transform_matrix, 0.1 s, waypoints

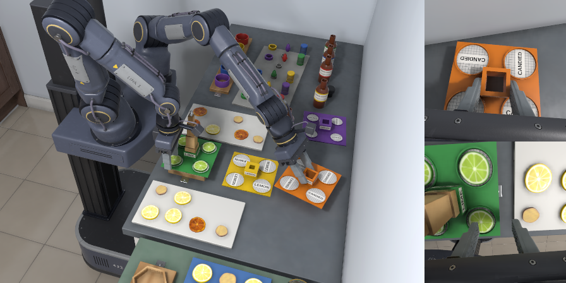R 286 -239 927, 0 0 -100, 3 -100 0, 50. L 682 -168 913, 59 -19 -78, -29 -96 1, 40. Camera 642 -1069 1876, -19 69 -70, 96 28 2
right matrix: 1.000 0.029 -0.002 0.286 0.029 -1.000 -0.003 -0.239 -0.002 0.003 -1.000 0.927; gripper: 0.050
left matrix: 0.750 -0.294 0.592 0.682 -0.228 -0.956 -0.186 -0.168 0.621 0.005 -0.784 0.913; gripper: 0.040

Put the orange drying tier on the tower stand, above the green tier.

right matrix: 0.997 -0.079 -0.002 0.333 -0.079 -0.997 0.000 -0.315 -0.002 0.000 -1.000 0.928; gripper: 0.055
left matrix: 0.664 -0.533 0.525 0.613 -0.415 -0.846 -0.333 -0.167 0.622 0.003 -0.783 0.983; gripper: 0.037
